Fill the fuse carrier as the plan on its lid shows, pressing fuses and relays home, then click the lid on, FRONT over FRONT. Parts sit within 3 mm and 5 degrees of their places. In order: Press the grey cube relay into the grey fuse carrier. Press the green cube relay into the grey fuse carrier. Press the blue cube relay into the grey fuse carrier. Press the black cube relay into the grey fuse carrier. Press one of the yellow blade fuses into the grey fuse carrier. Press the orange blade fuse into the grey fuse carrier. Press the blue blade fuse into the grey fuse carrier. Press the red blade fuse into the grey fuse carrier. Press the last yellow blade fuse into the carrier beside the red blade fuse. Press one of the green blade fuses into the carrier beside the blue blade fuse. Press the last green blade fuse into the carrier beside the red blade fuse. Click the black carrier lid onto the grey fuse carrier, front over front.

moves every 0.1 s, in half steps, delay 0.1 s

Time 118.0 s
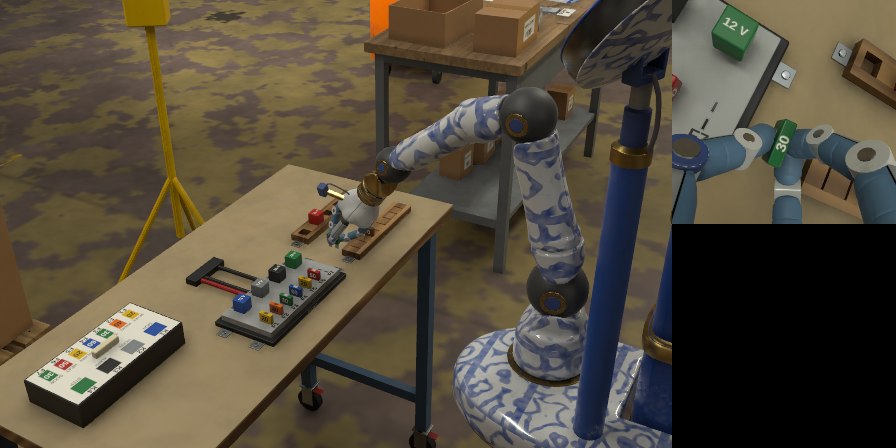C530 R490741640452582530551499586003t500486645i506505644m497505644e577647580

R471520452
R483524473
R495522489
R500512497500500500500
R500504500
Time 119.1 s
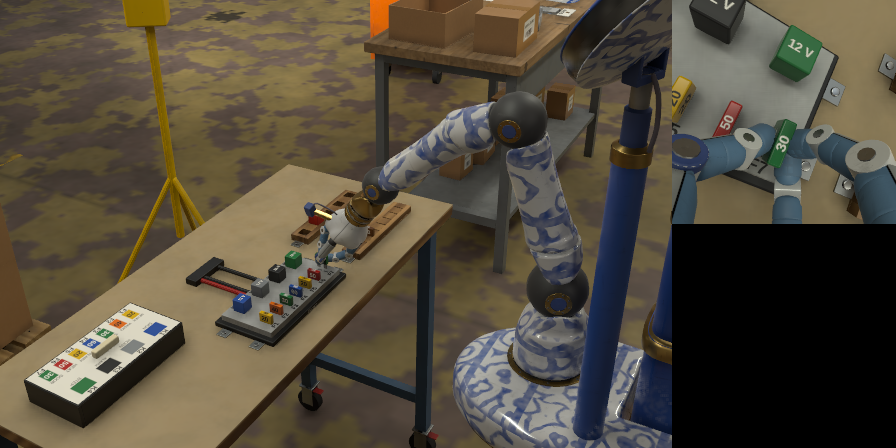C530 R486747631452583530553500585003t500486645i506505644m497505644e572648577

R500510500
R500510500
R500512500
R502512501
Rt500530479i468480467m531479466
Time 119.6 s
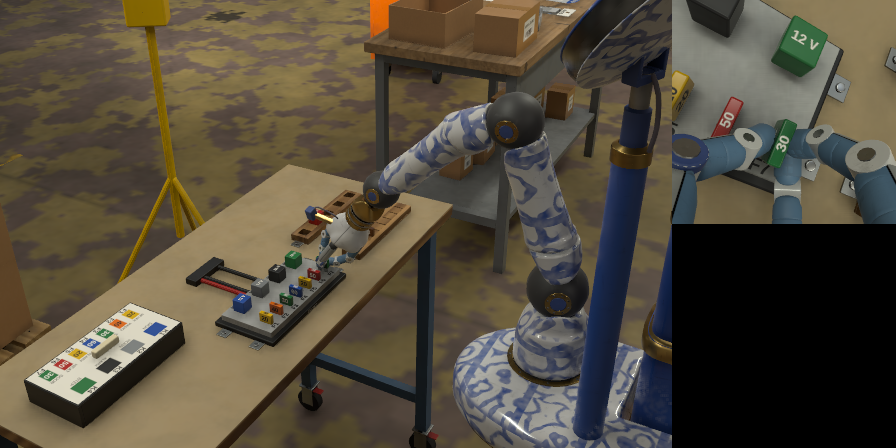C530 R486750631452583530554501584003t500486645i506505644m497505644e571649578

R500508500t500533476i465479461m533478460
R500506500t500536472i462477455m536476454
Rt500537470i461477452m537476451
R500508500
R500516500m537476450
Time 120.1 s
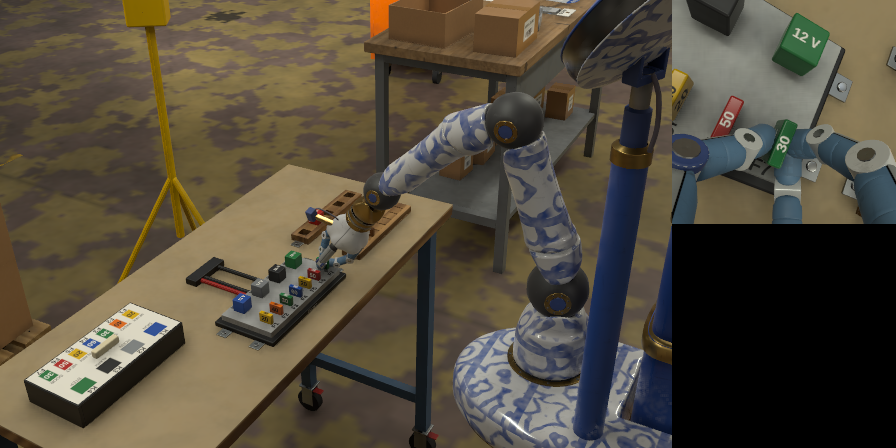C530 R486750631452583530554501584002t500486645i506505644m497505644e571649578

R502526501
R502530501
R500534500
R500530500
R502524501500500497500m536475452
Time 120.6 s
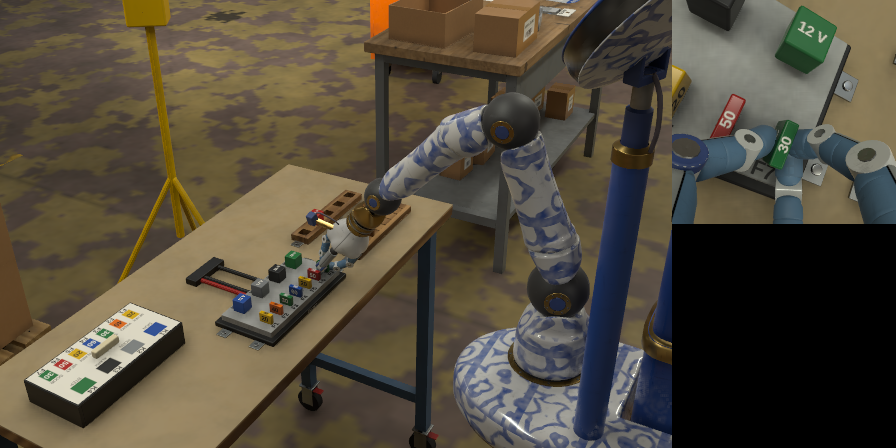C530 R486753631451582530554501584002t500487644i506505644m497506643e569649579

R502510501
R502498501
R502496501m536475451
R502496501
hold
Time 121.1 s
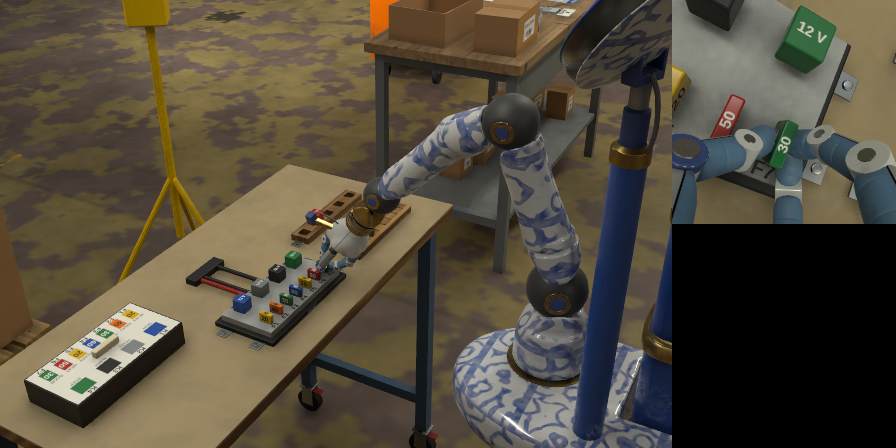C530 R486752631452583530554501584002t500487644i506505644m497505644e569649578

hold
R502498501t500521488i476485480m523484480
R502500501t500501500i499500500m501500500
Rt500499500i501500500m500501500
R500500500t500499499i501501500m499501499
R500500500t500499499i501500499
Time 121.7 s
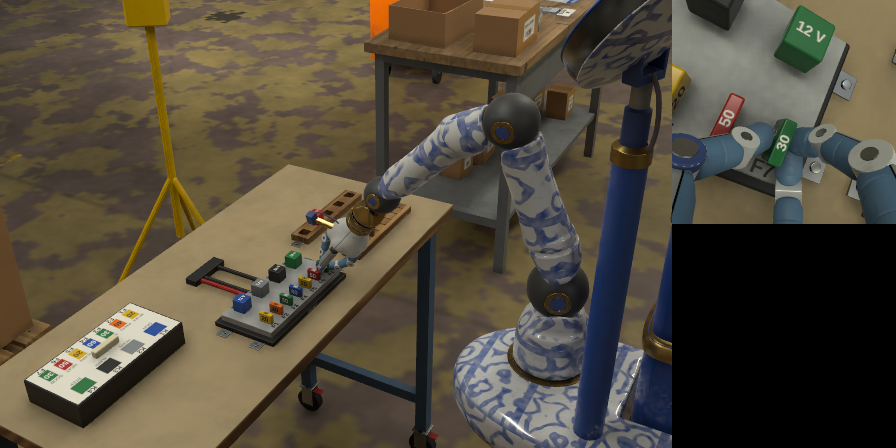C530 R486752631452582530554501584007t500484645i508506645m496506645e569649578

R500498500t500498499i501501499m498501499
R500484500t500497499m498501500
R500468500501498498500i501501500
R496456499498488496500t500499500i501501500m498501500
R491452496496478492500t500497501i506503501m492503501
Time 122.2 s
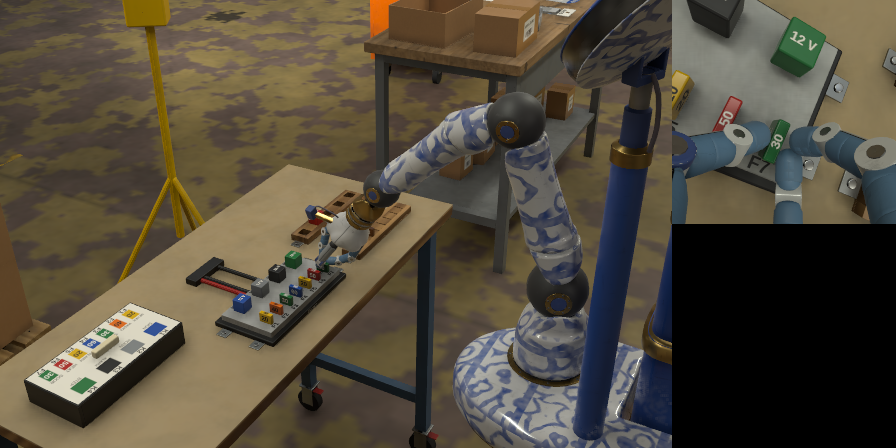C530 R486748631452583529553500585012t500481644i510507644m493508644e571648578

R483456493495470489500t500494502i510504502m488505502
R476466485495466489500t500495502i510504502m488504502
R470476483494466488500
R470484483495466486500m495501501
R468488482497466488500
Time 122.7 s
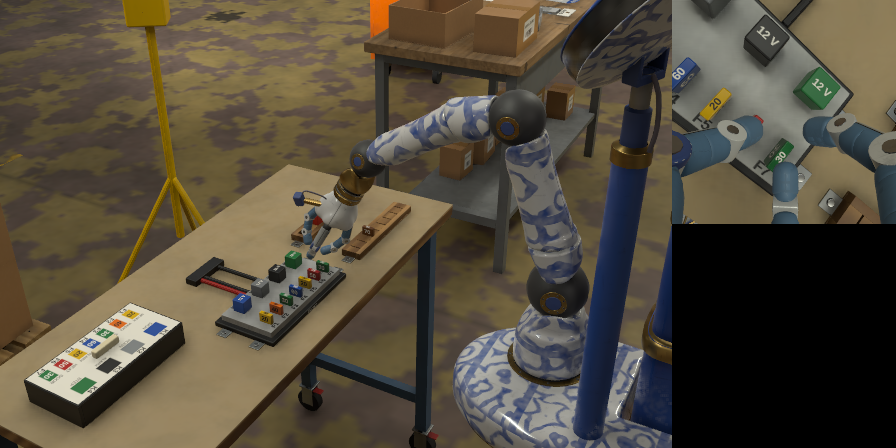C530 R480738627455589512527500596031t500476646i520512646m481512646e572649580

R470492483498466489500
R470496483498464489500
R472498485499466487500i501500500
R472500485499466487500
R473500483501466488500
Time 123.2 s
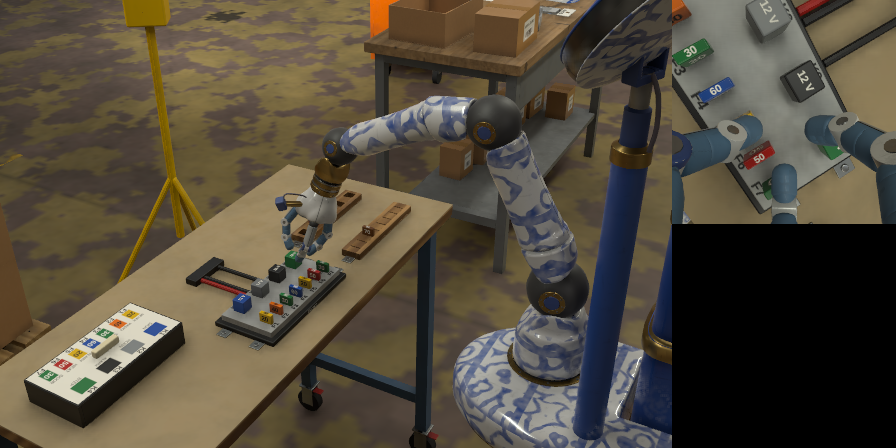C530 R473737623463593499498500600033t500476646i521512646m479512646e563652585

R472500485503466490500
R471500482504466488500
R470500483504466488500
R471500482504466488500
R473500483505466489500
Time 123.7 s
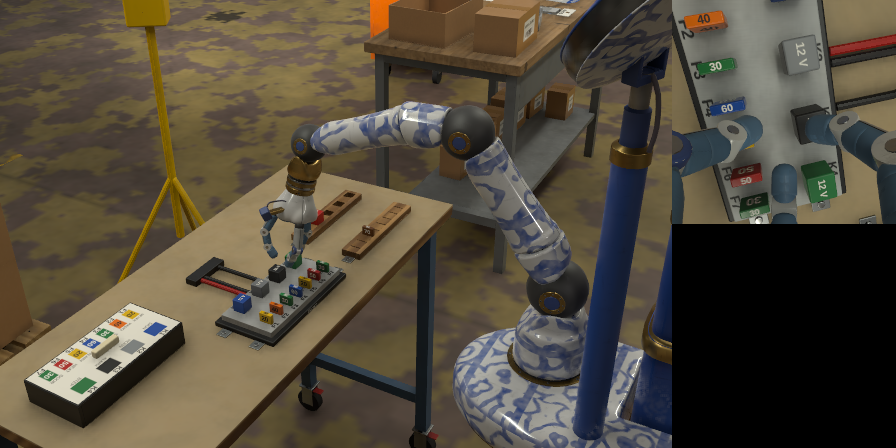C530 R465737618477597491464500593033t500476646i521512646m479512646e553658589

R471500482505466489500
R470500483505466489500
R470500481507466490500
R468500479509466491500
R468500479509466491500
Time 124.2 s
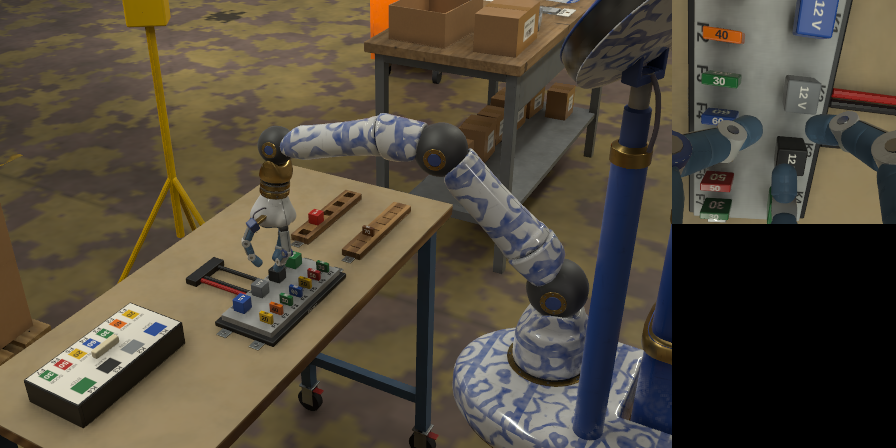C530 R458737613490599492437500577033t500476646i521512646m479512646e541667590

R465502477509466491500
R463502476510468493500
R463504476510470493500
R468506479509474494500
R479504488
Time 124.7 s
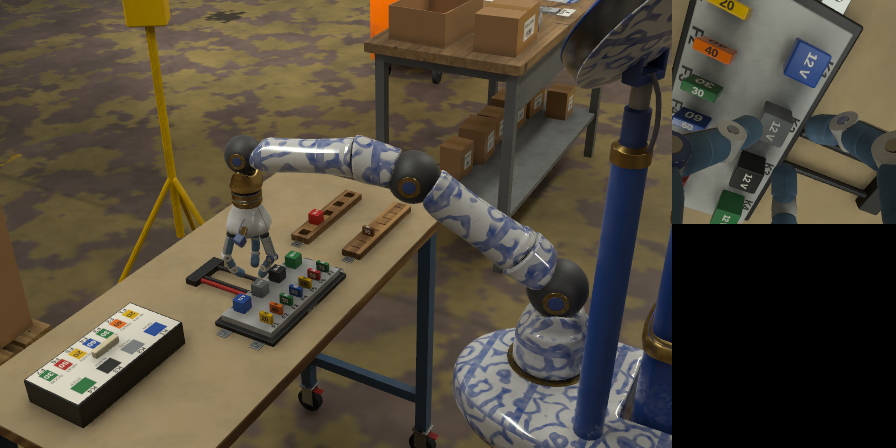C530 R449738607499600499417500555033t500476646i521512646m479512646e529679588

R494502495500496500500
hold
R502500501500500500500
R500498500
B502506500
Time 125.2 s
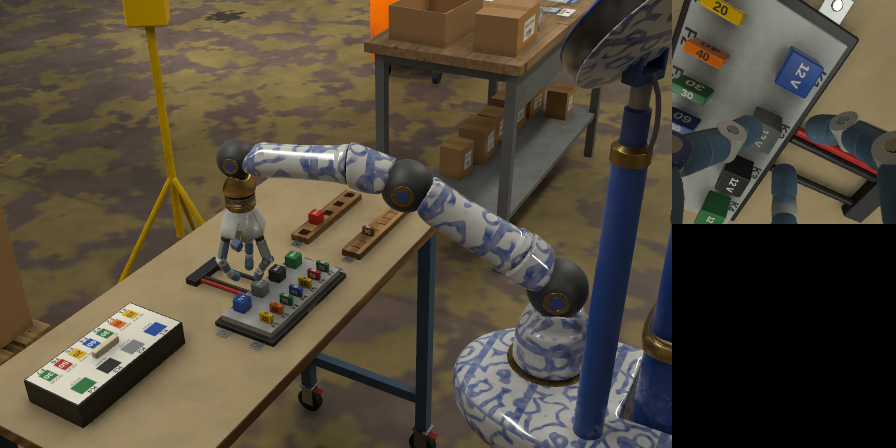C530 R447738606500600500414500552033t500476646i521512646m479512646e526683587

B507515500
B512526500
B516536501
B519545501
B522552501
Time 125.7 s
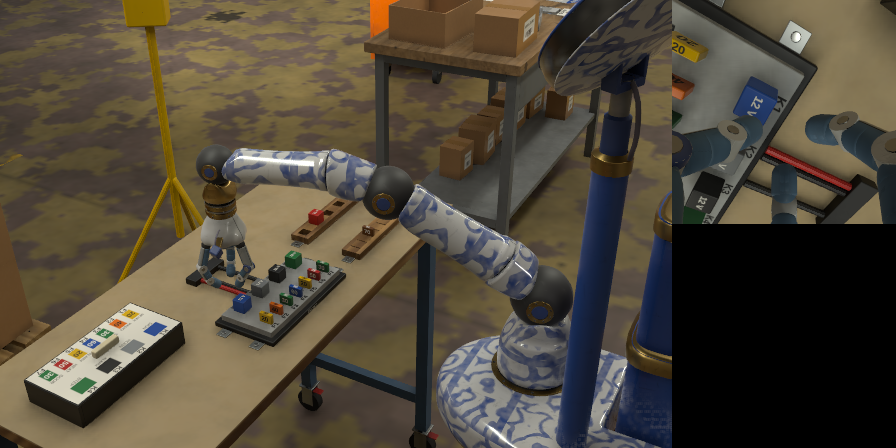C530 R436738598500600500414500552033t500476646i521512646m479512646e517683581

B525557500
B526561500
B526562501
B526561501
B525558501
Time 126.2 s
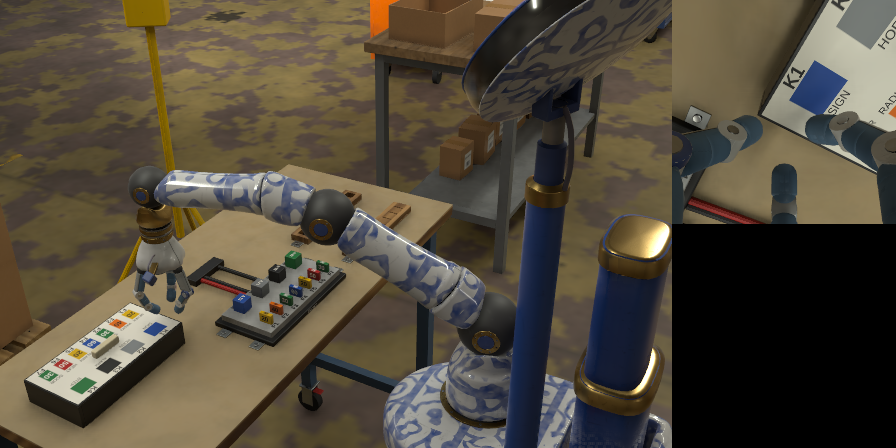C530 R412738579500600500414500552033t500476646i521512646m479512646e491683561

B523553500
B520546500
B517538500
B513529501
B508519501
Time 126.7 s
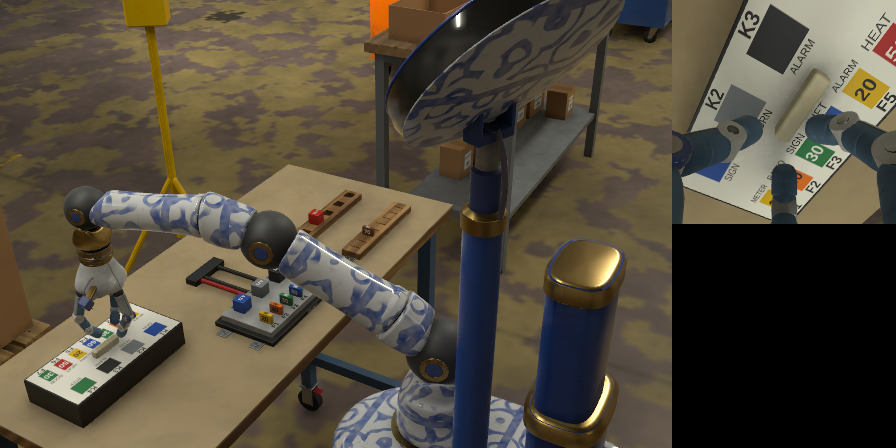C530 R387738560500600500414500551033t500476646i521512646m479512646e467683543

hold
hold
hold
hold
hold
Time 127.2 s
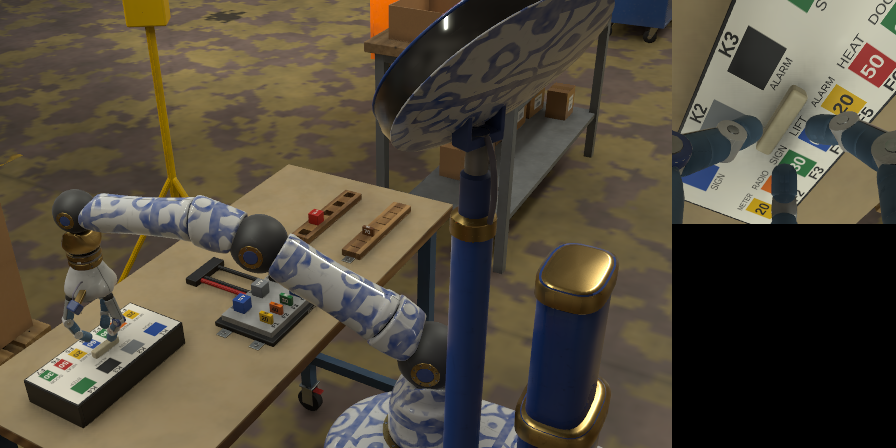C530 R384738558500600500414500551033t500476646i521512646m479512646e463683540

hold
R499508502
R498516503
R498520503
R500520500t500502500i498499500m502499500
R500520500t500504500i496498500m504498500
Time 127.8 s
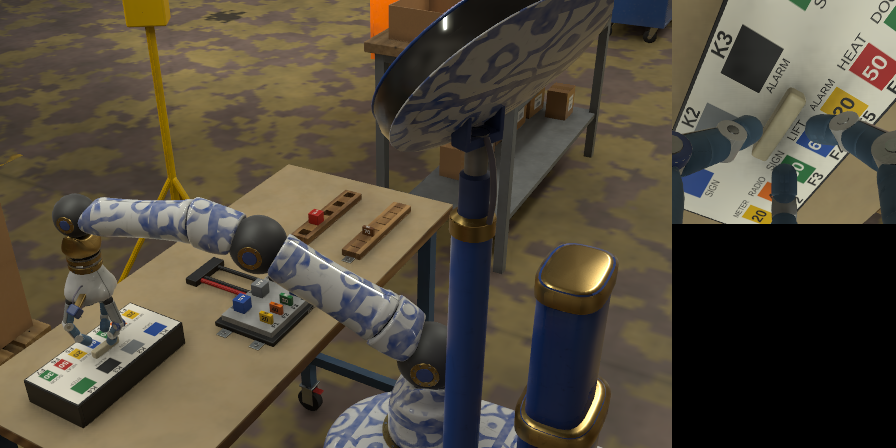C530 R384741559500600500414500551033t500476646i521512646m479512646e463684540

R500516500t500504500
R500510500t500504500i496498500m504497500
R500504500t500504500i496498500m504497500
R500502500t500499500i496498500m504497500
Rt500499500i496498500m504498500
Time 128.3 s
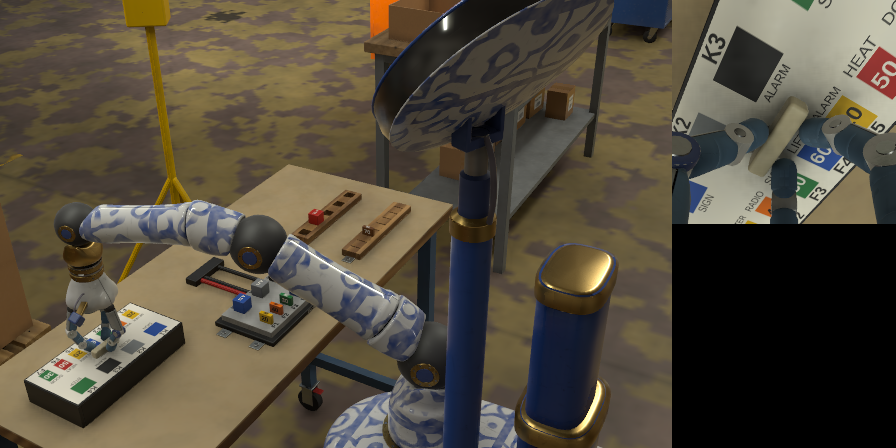C530 R384745559500600500414500551023t500480647i517510647m484509647e463684540

Ri496498500m504498500
Ri496497500m504497500
Ri496497500m505497500
Ri495497500m500500499
R500502500i495497499m499500499
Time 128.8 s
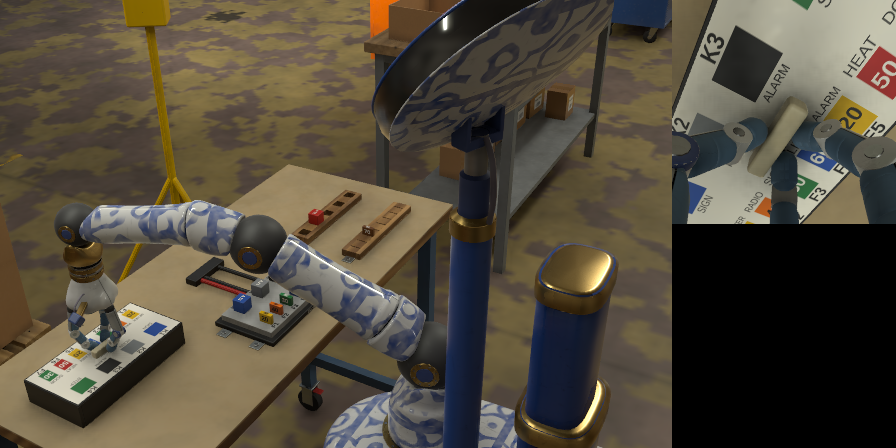C530 R384745559500600500414500551017t500479647i513508647m488507647e463684540

Ri494496499
Ri494496499
hold
Rt500509496i489493492m510494494
Rt500526486i471482473m529483477
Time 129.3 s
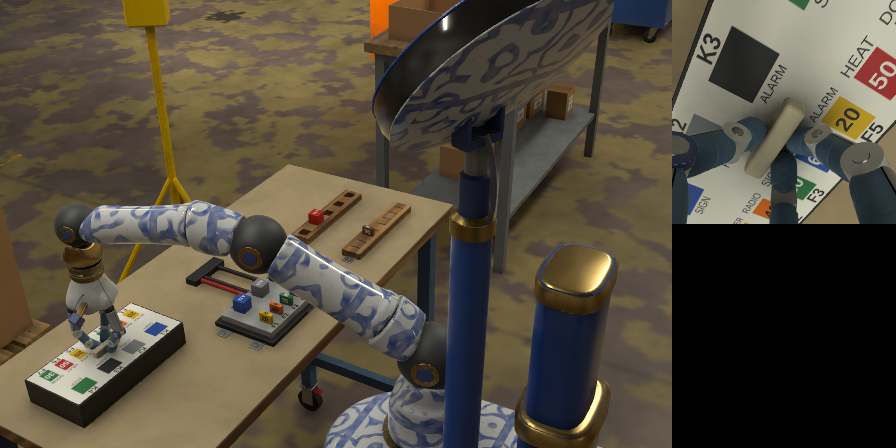C530 R384745559500600500414500551014t500478647i507505648m487507646e463684540

Rt500539472i461476450m540477456
Rt500541469i461475447m539477453
R503496500
R503498500t500538470m538477454
R500498500t500538471
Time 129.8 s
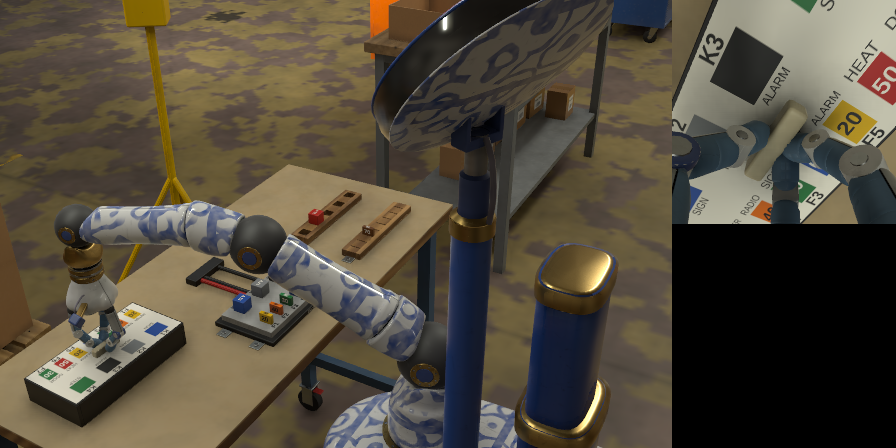C530 R384745559500600500414500551006t500482645i503505645m493505643e463683540

R500482500500506500500
R502464501500512500500
R508450506500522500500
R516446512500532500500
R524448515500538500500
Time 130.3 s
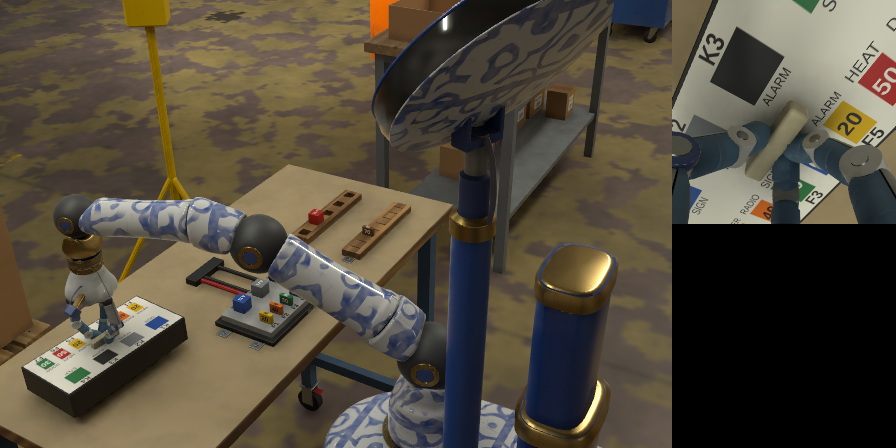C530 R384741559500600500417500556006t500482645i502505645m493505643e463683540

R530456517500538500500
R535470520500538500500
R535476523500538500500
R535480523498538499500
R535486523498538499500
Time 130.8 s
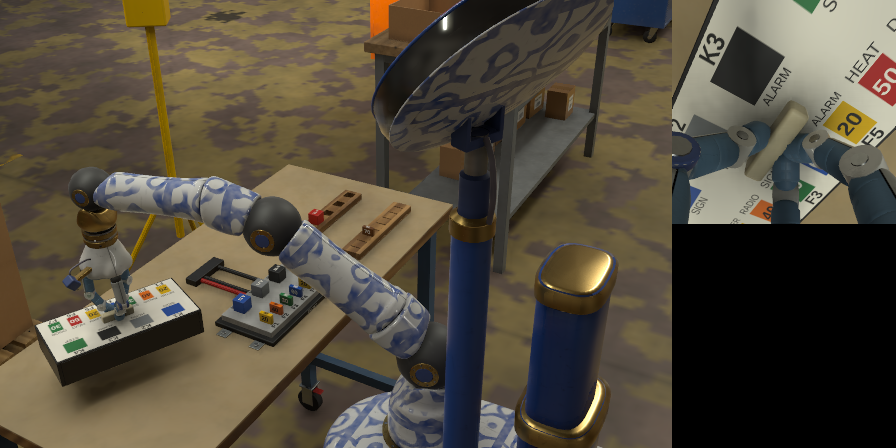C530 R392730564499600500444499583006t500482645i502505645m493505643e470674540

R535490523501538498500
R536490522501538498500
R535492520500536500500
R533496522500536500500
R533496522500538500500
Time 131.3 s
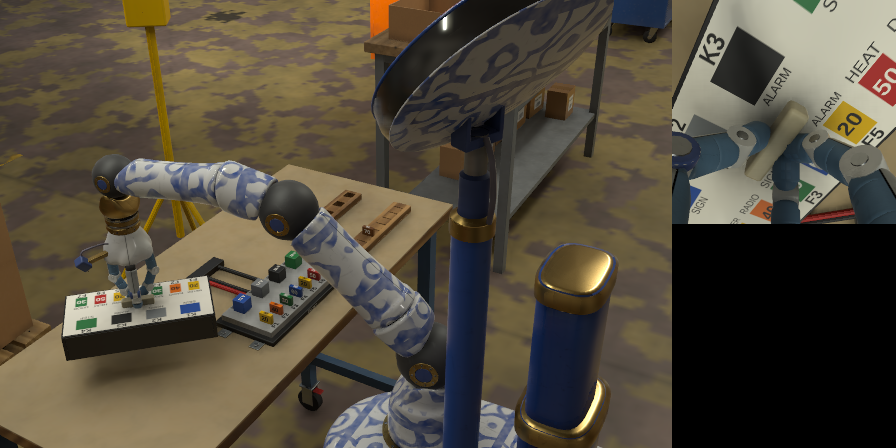C530 R401727570500600500476500597006t500482645i502505645m493505643e477667540

R532496521500538500500
R532496521500538500500
R532498521500538497500
R533498519500538497500
R532498521500536500500
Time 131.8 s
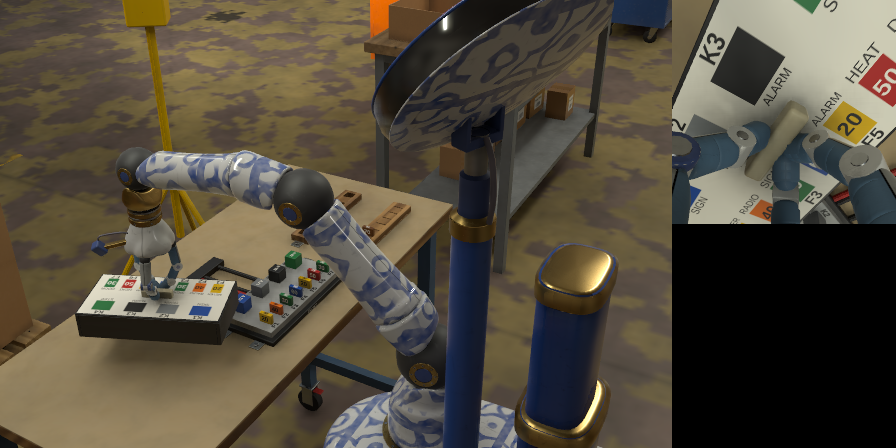C530 R409727575500600500508500600006t500482645i502505645m493505643e483663540

R530498520500536500500
R530498520500538500500
R530498520500538500500
R530496520500538500500
R530496520501538498500
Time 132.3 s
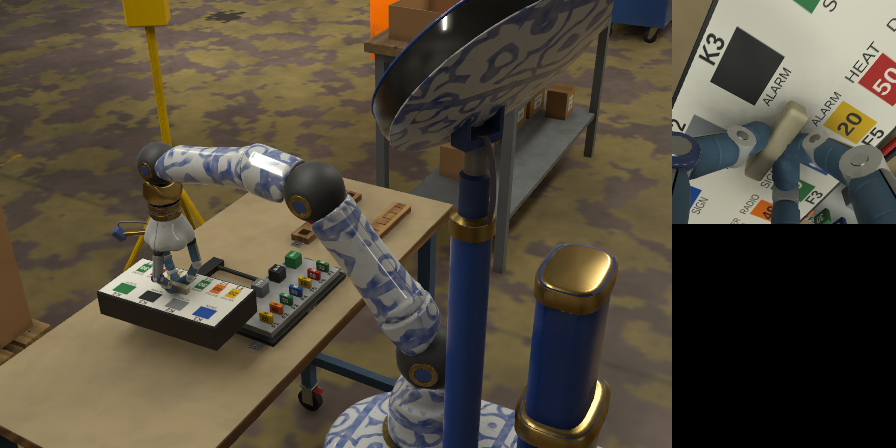C530 R418727581500600500545500589006t500482645i502505645m493505643e488659539

R530498520501538498500
R530498520500536500500
R532498521500536500500
R530496520500538500500
R530496520500538500500
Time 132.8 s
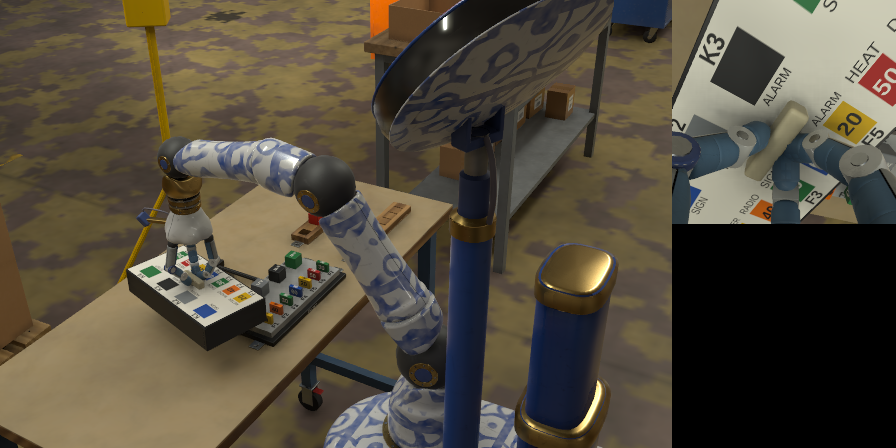C530 R426727586500600500572500569006t500482645i502505645m493505643e491657539

R531498518500538500500
R532498521500538500500
R532498521500538500500
R533498522501536498500
R533498522501536498500
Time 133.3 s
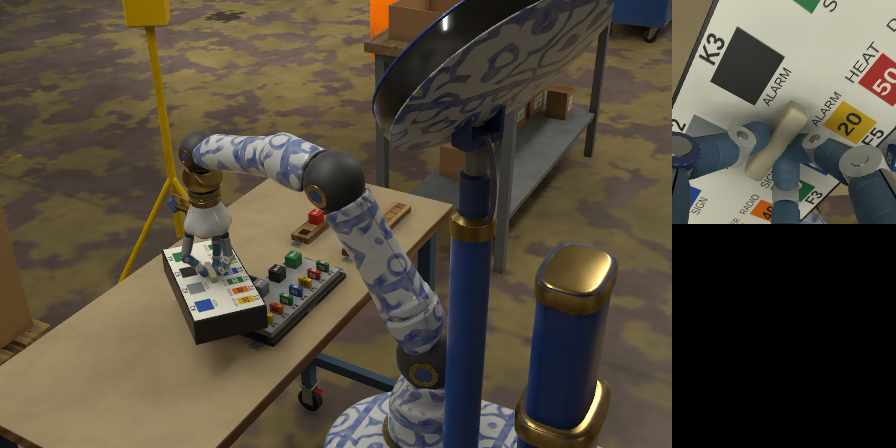C530 R433727591500600500591500542006t500482645i502505645m493505643e495655538

R533496522500538500500
R533498522500538500500
R535498523500538500500
R535498523500538500500
R538498523500538500500
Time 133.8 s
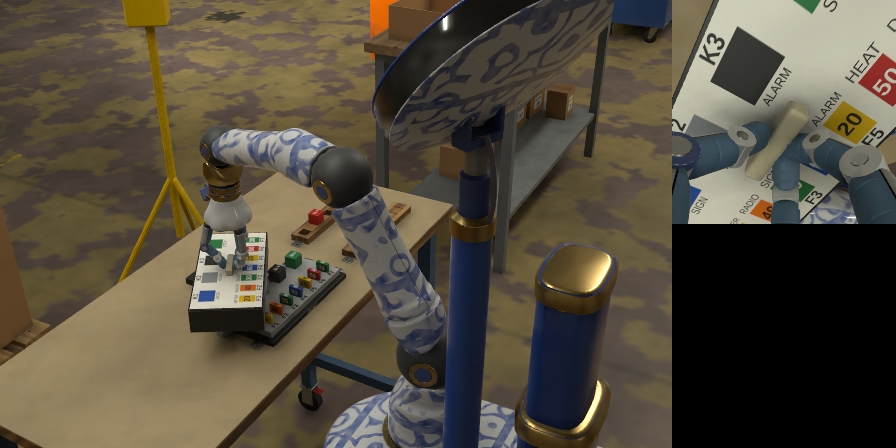C530 R442727597500600500600500509006t500482645i502505645m493505643e498653539

R539496524500536500500
R540496527500536500500
R542498528501538498500
R543500529501538498500
R546502531500536500500
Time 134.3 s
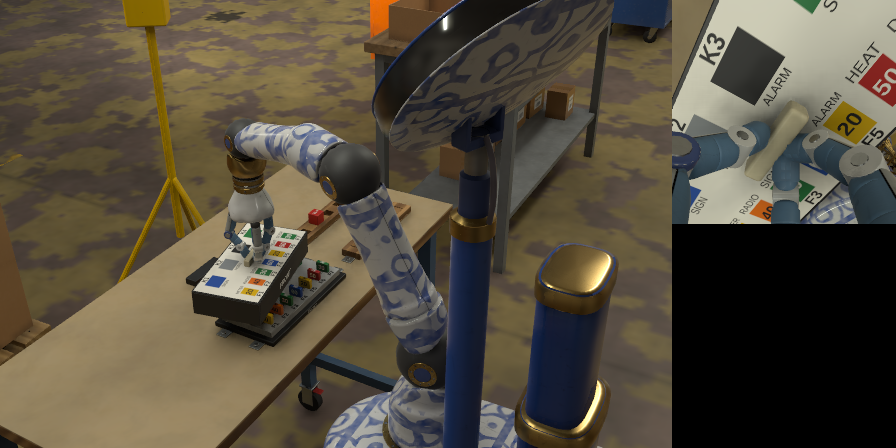C530 R454727605500600500596500471006t500482645i502505645m493505643e501652539

R546504531500534500500
R537510524500522500500
R525514516
R512510507
hold
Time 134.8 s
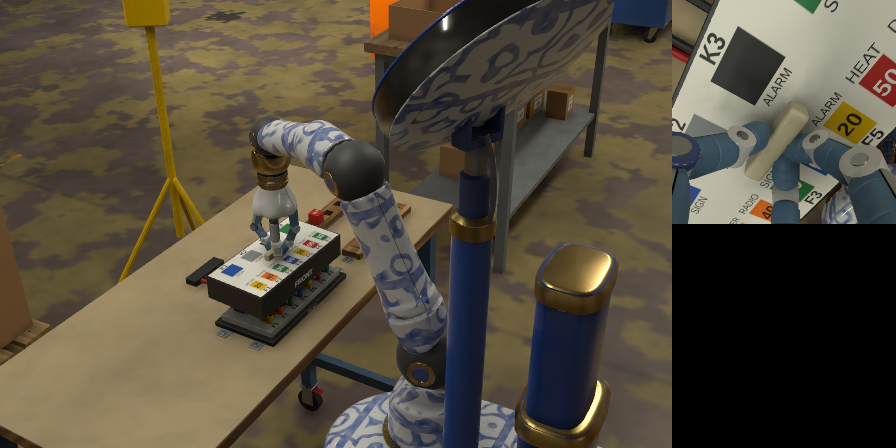C530 R463729611500600500586500449006t500482645i502505645m493505643e503652541

hold
R500496500
hold
R500498500500502500500
R501502498500500500500
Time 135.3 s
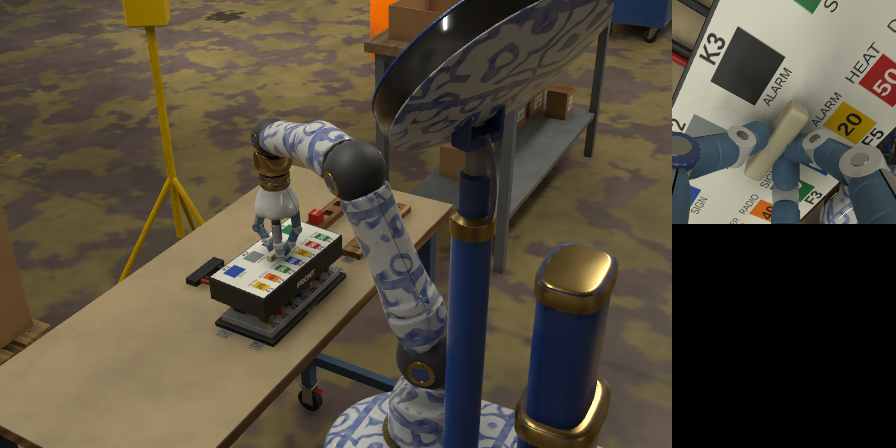C530 R464730612500600500586500449006t500482645i502505645m493505643e503652541

R504506498498496499500
R507514498497494498500
R504524498497496498500
R503528500
R501526498500498500500
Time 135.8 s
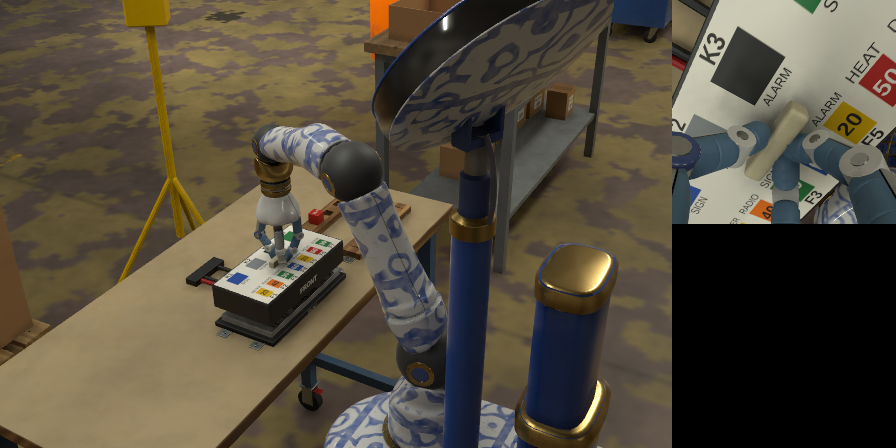C530 R465734611501600498587498452006t500482645i502505645m493505643e502653542

R500524500
R500520500
R500518500
R501518498
R501520498
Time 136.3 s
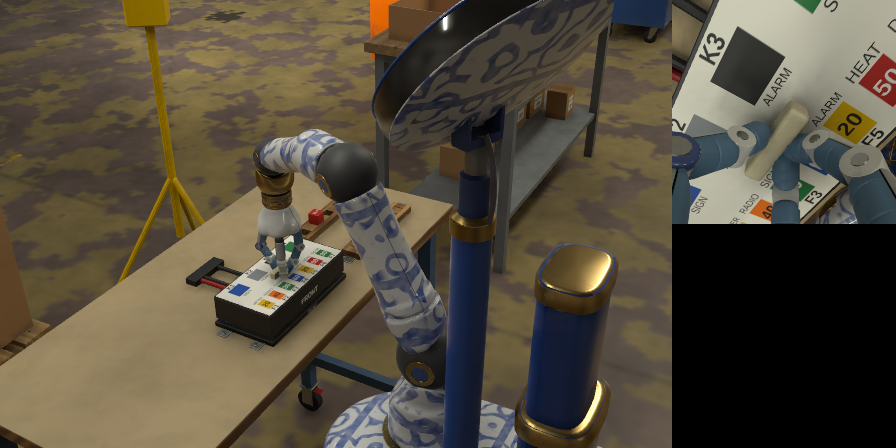C530 R465741611502600498588498452006t500482645i502505645m493505643e500654543

R500520500
R501524498
R500532500
R501536498m538476455
hold
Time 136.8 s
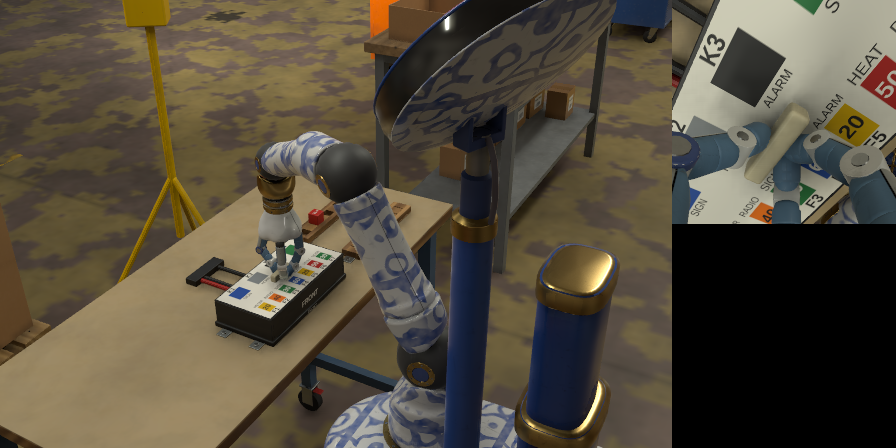C530 R465743611500600499588499452006t500483644i502506644m494506643e499654544

R501526498
R500512497
R501502498
R501496498
R501494498
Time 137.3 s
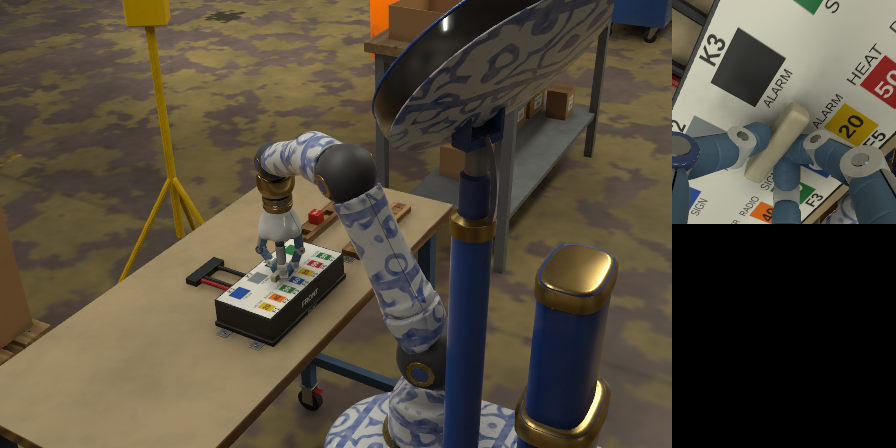C530 R465743611501600499588498452005t500483644i502506644m494506643e499654543

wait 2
R501498498t500521489i476483478m523485481
R501500498t500500499i499500500m501500500
Rt500499500i501500500m499500500
Rt500499500i501501500m499501500
Rt500500499i501501499m499501499
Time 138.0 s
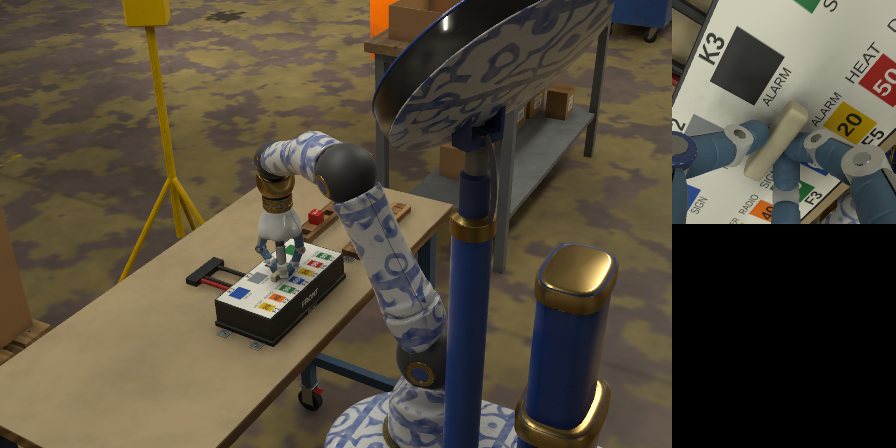C530 R465742611501600499588498452010t500480645i504507646m492507644e499654543

Rt500499499i501501499m499501499
R500498500t500490500i512505500m489505501
R500496500t500481501i521509501m483508502
R500486500t500477502i525511502m479511503
R501474498t500487501i519508501m484508502
R501454498503500502500t500496501m490505501
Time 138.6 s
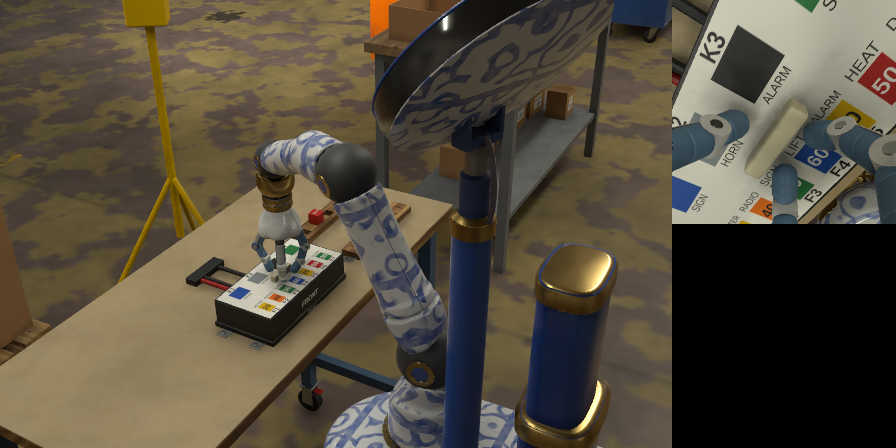C530 R465741611501600498588498452044t500463646i522515646m477514645e500654543

R502438497508500506500t500503501i505502500
R508430489515500511500t500504500
R515430483518500513500t500503500
R518440479516500512500i501500500
R515454479513500509500
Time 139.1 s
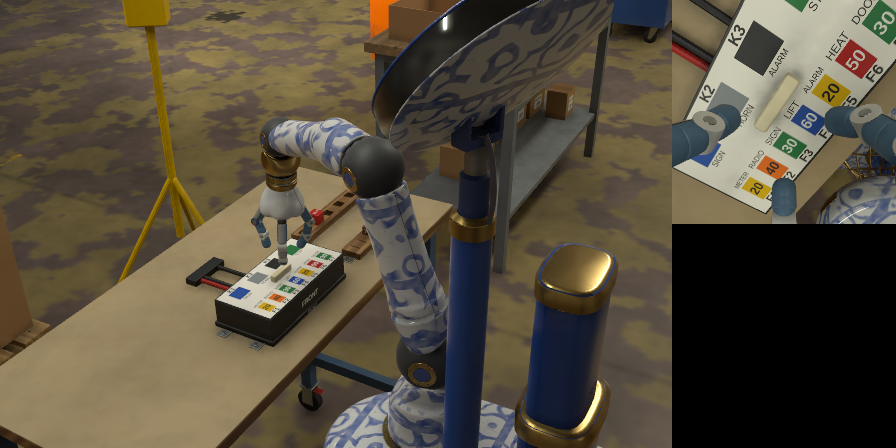C530 R467726609494600508588509453061t500461646i532519647m467519646e512648536

R514468481508500506500
R511478485505500504500
hold
R501498498
R500500500
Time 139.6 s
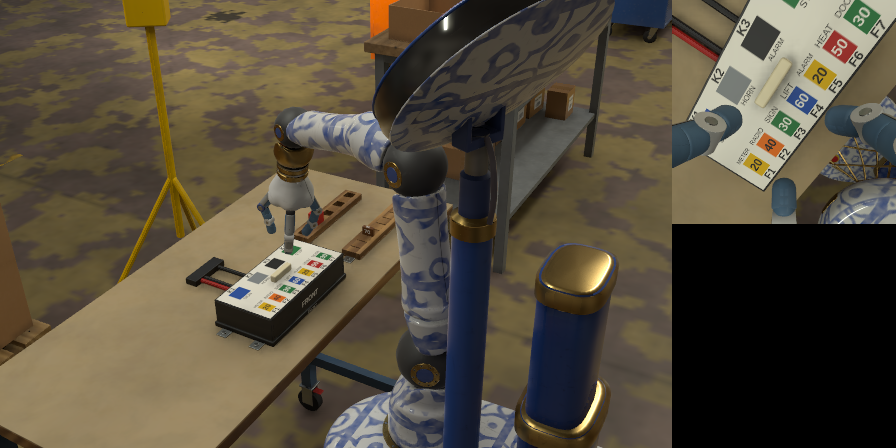C530 R470718605489598515587517454061t500461646i533519647m467519646e525645531

hold
hold
hold
hold
hold
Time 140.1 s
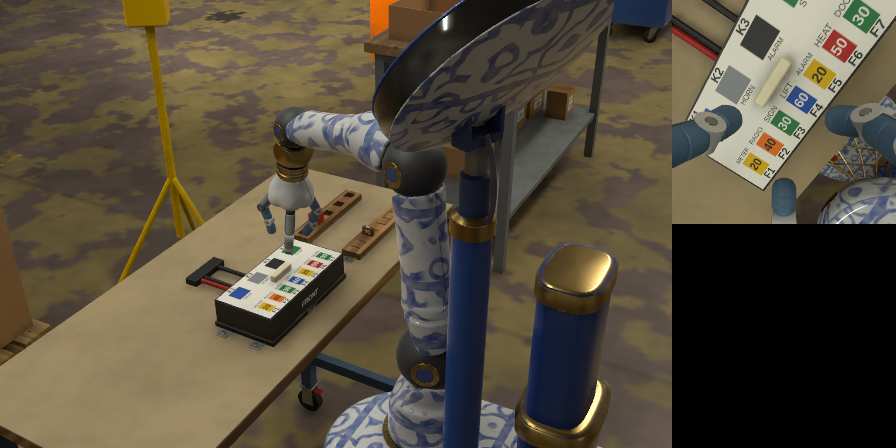C530 R470718605489598515587517454061t500461646i533519647m467519646e525645531

hold
hold
hold
hold
hold
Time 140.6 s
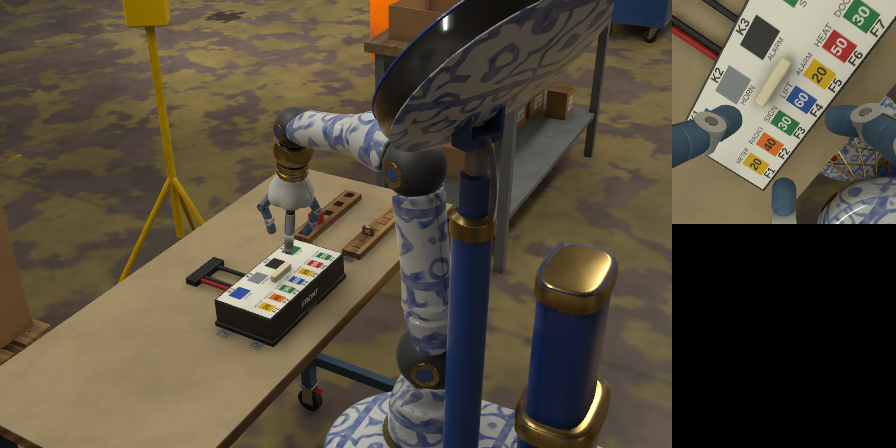C530 R470718605489598515587517454061t500461646i533519647m467519646e525645531

done
